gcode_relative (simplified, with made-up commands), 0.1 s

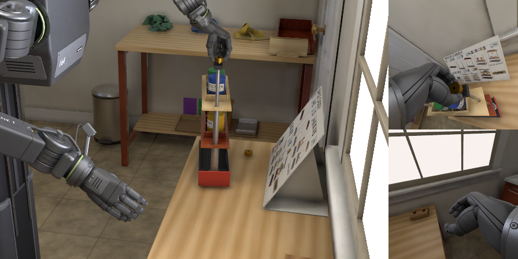R 370 -330 303, 46 54 -71, 77 -64 0, 24, tips 13 21 104, 18 58 106, 3 58 105, -11 58 103, -23 60 91. L 454 309 422, 1 0 -100, -84 -54 0, 23, tips 13 -22 104, 18 -57 105, 3 -56 105, -10 -52 102, -23 -53 92. Base. Camera 633 -1278 889, -14 91 -40, 99 16 2

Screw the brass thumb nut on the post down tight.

T2 G91 G1 X0.7 Y0.6 Z1.3 A0.0 B0.0 C0.0 S8.1
T2 M100 (thumb) -0.2 3.8 1.1
T2 M100 (index) 0.0 -2.0 0.8
